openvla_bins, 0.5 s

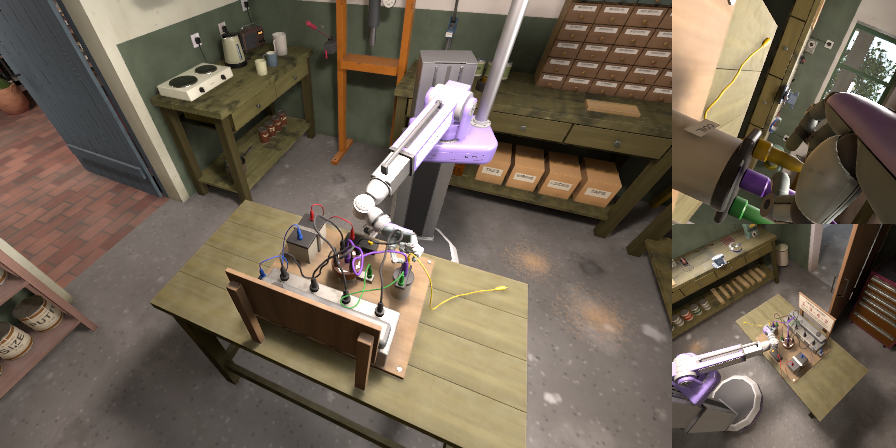R 224 122 955, 12 91 -39, 99 -11 6, 8, tips 16 28 105, 18 68 105, 7 34 76, -8 28 71, -18 30 63. Base. Camera 1762, -2 -69 -72

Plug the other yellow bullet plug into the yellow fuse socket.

128 101 137 147 146 129 53 128 122 129 127 134 128 127 128 131 128 129 131 128 128 132 128 128 128
